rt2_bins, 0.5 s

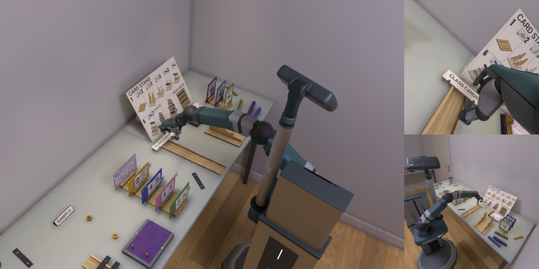R -20 746 65, 0 0 -100, -8 100 0, 28, tips 16 17 107, 16 77 108, 6 44 74. Base. Camera -937 -91 1279, 59 41 -69, 62 -78 7

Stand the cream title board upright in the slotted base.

0 125 148 108 128 128 128 182 128 128 128 128 128 128 128 128 128 128 128 128
